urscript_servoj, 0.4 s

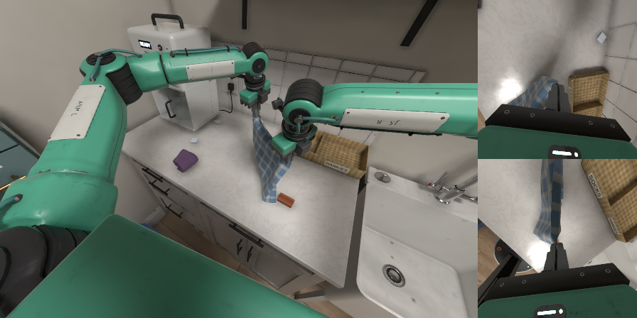R joints 108 16 -98 109 -87 85 38, 510 20 215, 23 -4 -97, 78 -58 21, 2. L joints 104 36 -98 87 93 -81 117, 697 185 230, 22 -4 -97, 88 -41 22, 2. Torso joints 699. Base. Head 22 46. Camera 131 31 576, 64 26 -72, 37 -93 0
servoj([1.8906, 0.2770, -1.7046, 1.8966, -1.5249, 1.4798, 0.6644]) # right
rq_move(251) # right
servoj([1.8220, 0.6231, -1.7105, 1.5248, 1.6188, -1.4134, 2.0410]) # left
rq_move(251) # left
set_torso([0.699])
set_base([0.000, 0.000, 0.0000])
set_head([0.3841, 0.8035])

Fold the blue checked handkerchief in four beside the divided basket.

servoj([1.9347, 0.4268, -1.6877, 1.8518, -1.5317, 1.5161, 0.2819]) # right
rq_move(255) # right
servoj([1.8712, 0.5760, -1.6977, 1.4957, 1.6262, -1.4139, 2.1647]) # left
rq_move(255) # left
set_base([0.000, 0.000, -0.0003])
set_head([0.3817, 0.8031])
